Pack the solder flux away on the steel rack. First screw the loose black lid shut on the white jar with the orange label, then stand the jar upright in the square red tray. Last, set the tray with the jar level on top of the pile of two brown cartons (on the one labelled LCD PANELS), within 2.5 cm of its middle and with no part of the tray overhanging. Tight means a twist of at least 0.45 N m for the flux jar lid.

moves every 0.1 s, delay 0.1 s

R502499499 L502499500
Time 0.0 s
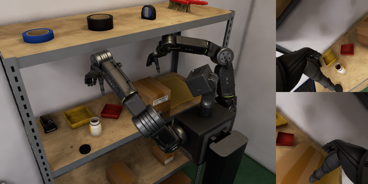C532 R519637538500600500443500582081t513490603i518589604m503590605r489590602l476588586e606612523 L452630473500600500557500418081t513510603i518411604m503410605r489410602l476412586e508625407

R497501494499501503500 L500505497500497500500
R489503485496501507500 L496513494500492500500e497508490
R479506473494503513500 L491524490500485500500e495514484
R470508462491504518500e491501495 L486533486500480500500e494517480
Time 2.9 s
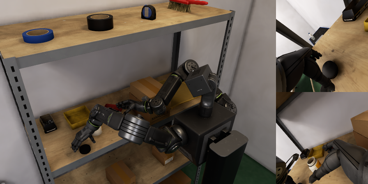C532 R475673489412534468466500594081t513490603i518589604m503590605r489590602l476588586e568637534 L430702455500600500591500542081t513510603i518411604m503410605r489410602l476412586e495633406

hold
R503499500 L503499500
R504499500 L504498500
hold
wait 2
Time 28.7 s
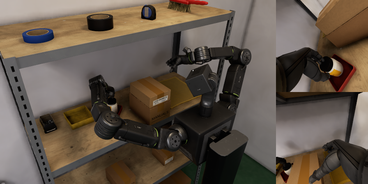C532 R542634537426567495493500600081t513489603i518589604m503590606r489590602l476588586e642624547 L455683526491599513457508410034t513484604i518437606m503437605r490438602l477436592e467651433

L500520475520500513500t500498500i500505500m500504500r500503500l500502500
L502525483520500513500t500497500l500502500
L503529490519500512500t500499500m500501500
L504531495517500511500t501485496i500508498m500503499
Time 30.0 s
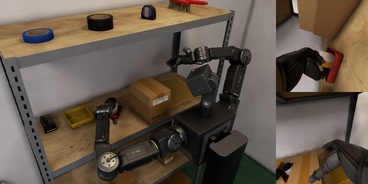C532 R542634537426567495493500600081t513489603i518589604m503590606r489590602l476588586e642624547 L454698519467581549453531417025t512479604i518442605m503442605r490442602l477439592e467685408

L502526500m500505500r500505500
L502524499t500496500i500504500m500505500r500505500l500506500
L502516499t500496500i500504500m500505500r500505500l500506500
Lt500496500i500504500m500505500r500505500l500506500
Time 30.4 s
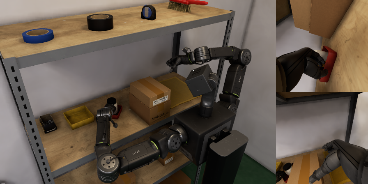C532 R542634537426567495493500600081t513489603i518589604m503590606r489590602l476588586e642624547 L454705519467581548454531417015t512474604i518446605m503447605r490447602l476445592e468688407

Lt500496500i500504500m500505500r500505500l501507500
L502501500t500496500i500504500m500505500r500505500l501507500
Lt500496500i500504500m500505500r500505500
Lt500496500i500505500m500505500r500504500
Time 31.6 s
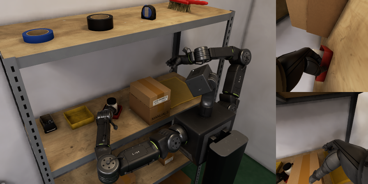C532 R541634537426567495493500600081t513489603i518589604m503590606r489590602l476588586e642624547 L454707519467581548454530417000t513465604i517455605m505456606r489456603l477459592e468688407

L503498500
hold
hold
hold
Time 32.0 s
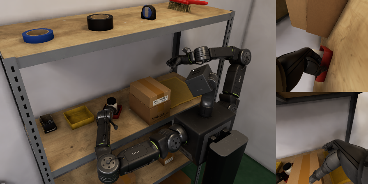C532 R542634537426567495493500600081t513489603i518589604m503590606r489590602l476588586e642624547 L455707519467581548454530417000t513465604i517455605m504456606r490457602l477460591e468688407

L502485499501503500500
L502472499501505500500
L503455499501509500500
L504444499501511500500
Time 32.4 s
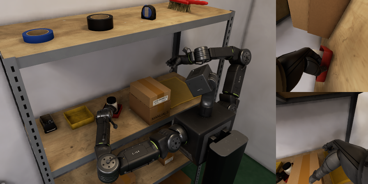C532 R541634537426567495493500600081t513489603i518589604m503590606r489590602l476588586e642624547 L455705519468581549452530418000t513465604i517455605m504456606r490457602l477460591e468687408

L505436499500513500500
L506432499500514500500
L507430500501514500500
L509430500501514500500t502471484i499518491
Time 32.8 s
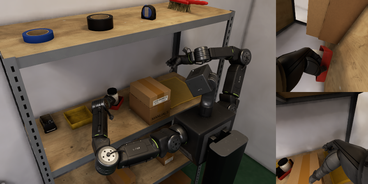C532 R541634537426567495493500600081t513489603i518589604m503590606r489590602l476588586e642624547 L455687519474581552442530424000t513465604i517454605m504457606r490457602l477460591e467677410

L510429500501515500500
L512431500501515500500
L519434502501516500500
L528440504501517500500i498516492
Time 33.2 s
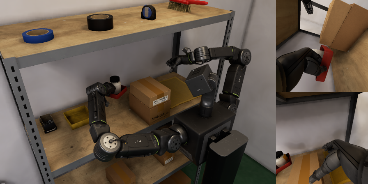C532 R542634537426567495494500600081t513489603i518589604m503590606r489590602l476588586e642624547 L458666519482581555431530434000t513466604i519455605m504457606r490457602l477460591e467663415

L542453506501518500500
L554468508501519500500e501484518
L562485509501518500500e498494514
L565498509501516499500i500517492e496500512
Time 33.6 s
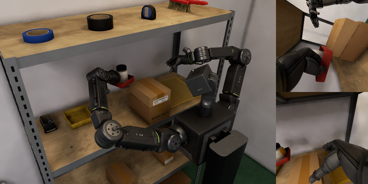C532 R542634537426567495494500600081t513489603i518589604m503590606r489590602l476588586e642624547 L468650521492581558420530448000t513465604i517455605m504457606r490457602l477460591e469653422

L565506509501515499500e495502511
L563509508501514499500e495502512
L557509507500512499500e495502514
L551508506500511499500e496501513
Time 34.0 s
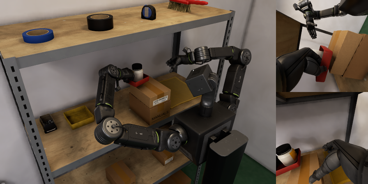C532 R542634537426567495494500600081t513489603i518589604m503590606r489590602l476588586e642624547 L488651524502581559413530462000t513465604i516455605m504457606r490457602l477460591e468653426

L542507505500509499500e497500513
L533505504501507499500e497501511
L522503502e497502508
hold
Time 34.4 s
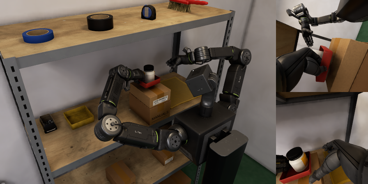C532 R542634538426567495493500600081t513489603i518589604m503590606r489590602l476588586e642625547 L502653526509581558409530471000t513465604i516455605m504457606r490457602l477460591e467652429

hold
hold
hold
hold
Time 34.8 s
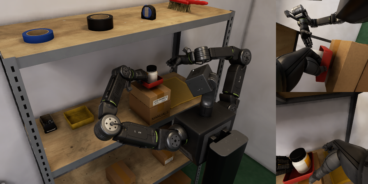C532 R542634537426567495493500600081t513489603i518589604m503590606r489590602l476588586e642624547 L504654527510581558409531473000t513465604i516455605m504457606r490457602l477460591e466653430

hold
hold
L501499499
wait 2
L501505498501500501500
L502510498
L502513498502500502500
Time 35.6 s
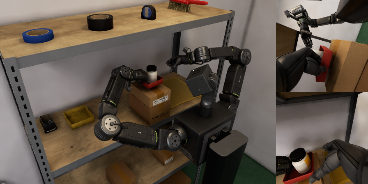C532 R542634537426567495493500600081t513489603i518589604m503590606r489590602l476588586e642624547 L504654527510581558409531473000t513465604i516455605m504457606r490457602l477460591e466653430

L502514498502500502500
L501512498t501471484i500518491
L502510499
L502507499
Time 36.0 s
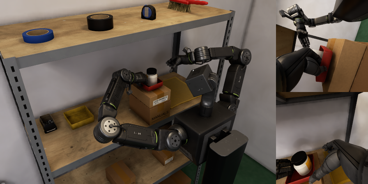C532 R542634537426567495493500600081t513489603i518589604m503590606r489590602l476588586e642624547 L504658526508580560408529473000t513466604i517455605m504457606r490457602l477460591e466655429

hold
L502502499i499517492
hold
hold
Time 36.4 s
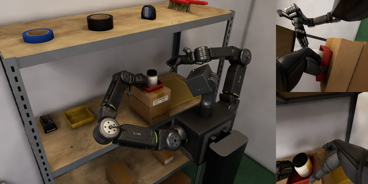C532 R542634537426567495493500600081t513489603i518589604m503590606r489590602l476588586e642624547 L504660526508580560408529473000t513465604i517455605m504457606r490457602l477460591e465656428

hold
hold
hold
hold
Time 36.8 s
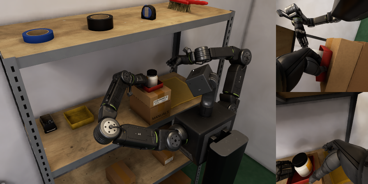C532 R542634538426567495493500600081t513489603i518589604m503590606r489590602l476588586e642624547 L504660527508580560408529473000t513465604i517455605m504456606r490457602l477460591e465656428

hold
hold
hold
hold
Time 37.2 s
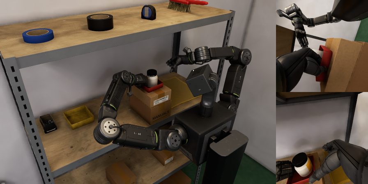C532 R542634538426567495493500600081t513489603i518589604m503590606r489590602l476588586e642624547 L504660527508580560408529473000t513465604i517455605m504456606r490457602l477460591e465656428

hold
hold
hold
hold
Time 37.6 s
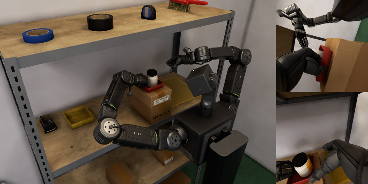C532 R542634538426567495493500600081t513489603i518589604m503590606r489590602l476588586e642624547 L504660527508580560408529473000t513465604i517454605m504456606r490457602l477460591e465656428

hold
hold
hold
Lt502472485m501511493
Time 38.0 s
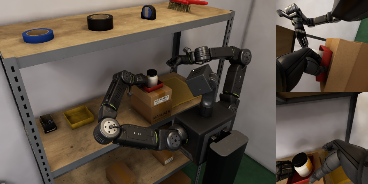C532 R542634538426567495493500600081t513489603i518589604m503590606r489590602l476588586e642624547 L504660527508580560408529473000t513465604i517455605m504456606r490457602l477460591e465656428

hold
hold
Lm503510495
hold
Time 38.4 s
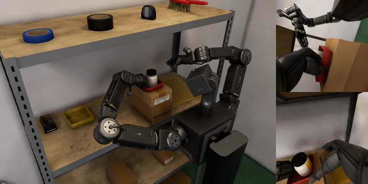C532 R542634538426567495493500600081t513489603i518589604m503590606r489590602l476588586e642624547 L504660526508580560408529473000t512465604i517455605m501457605r490457602l477460591e465656428

hold
L501499499
hold
hold
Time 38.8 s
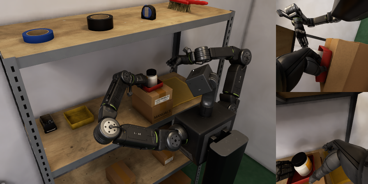C532 R542634538426567495493500600081t513489603i518589604m503590606r489590602l476588586e642624547 L504660527508580560408529473000t513465604i517454605m501457606r490458602l477460591e465656428

hold
hold
hold
hold
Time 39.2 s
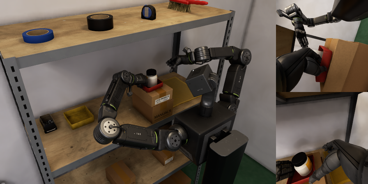C532 R542634538426567495493500600081t513489603i518589604m503590606r489590602l476588586e642624547 L504660527508580560408529473000t513465604i517454605m501457606r490458602l477460591e465656429

Lt501472485i499518491m503511494r500504498
hold
L501500499500500500500t500481492i499512495m502507496r500503499
Lt500495498i500503499m499503498r501501500
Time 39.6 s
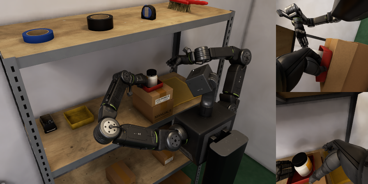C532 R542634538426567495493500600081t513489603i518589604m503590606r489590602l476588586e642624547 L504660527508580560408529473000t512465604i517455605m504457606r489457602l477460591e465656429

Lt500501500i501499500m498500500r501500500l500499500
Lt500501500i501498500m498499500r501499499l500498500
Lt500501500i500498500m499498500r500498500l500497500
Lt500502500i500498500m499498499r500498500l500497500
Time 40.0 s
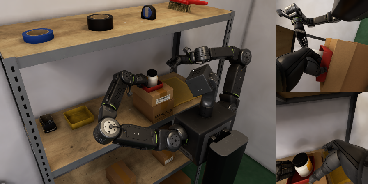C532 R542634537426567495493500600081t513489603i518589604m503590606r489590602l476588586e642624547 L504660527508580560408529473001t512468604i517453605m502455606r489456603l477459591e465656429

Lt500507500i500494500m499490500r500490501l499493500
Lt500509500i500492500r500493500l499490500
L502499499t500506500i500495500m501493500l500489501
Lr500497499
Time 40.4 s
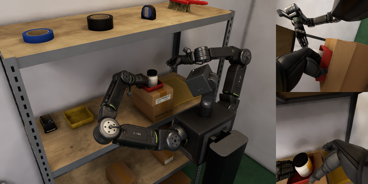C532 R542634537426567495493500600081t513489603i518589604m503590606r489590602l476588586e642624547 L504660527508580560408529473014t512473604i517447605m500447606r489448603l476452591e465656429

Lm501500499l501496500
Lm502500499l500498500
L501497499
L501492499m501500500
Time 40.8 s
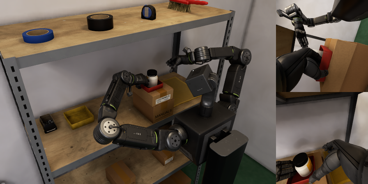C532 R542634537426567495493500600081t513489603i518589604m503590606r489590602l476588586e642624547 L504660526508580560408529473019t512476604i517445605m503445605r489445602l477444592e465656428

L500484498
L499476498
L499473498
L500479498
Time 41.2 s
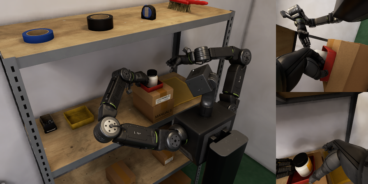C532 R542634537426567495493500600081t513489603i518589604m503590606r489590602l476588586e642624547 L504655526508580560408529473019t512476604i517445605m503445605r489445602l477443592e466655429

hold
hold
hold
hold
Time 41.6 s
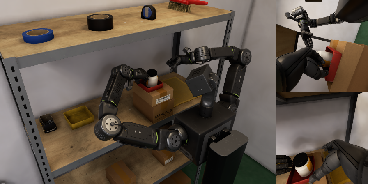C532 R542634537426567495493500600081t513489603i518589604m503590606r489590602l476588586e642624547 L503651526508580560408529473019t512476604i517445605m503445605r489445602l477443592e467653430

L495497489t500501500i500499500m500499500r500499500l500498500
L489494479t500507500i500493500m500493500r500493500l500493500
L482490468t500513500i500488500m500487500r501490500l500488500
L478488461t500516500i500484500m500486500r500485500l500484500
L476487458t500518500i500483500m500484500r500486501l501486499
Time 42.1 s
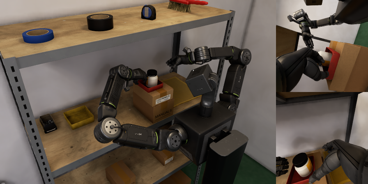C532 R542634538426567495493500600081t513489603i518589604m503590606r489590602l476588586e642624547 L501650521508580560408529473032t512482604i517438605m503438605r489439602l476436592e467655426

L477488460t500517500i500484500m500483500r500485500l501488497
L481490466r500487499l500491496
L485492473r500492499
L491494483500500501500
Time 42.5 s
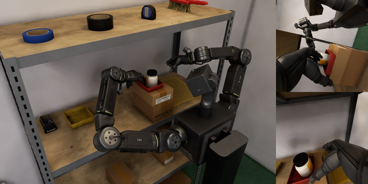C532 R542634537426567495493500600081t513489603i518589604m503590606r489590602l476588586e642624547 L493646509508580560408529473072t512503605i517418606m503418605r489420603l477420590e467660420

hold
L500498496
hold
hold
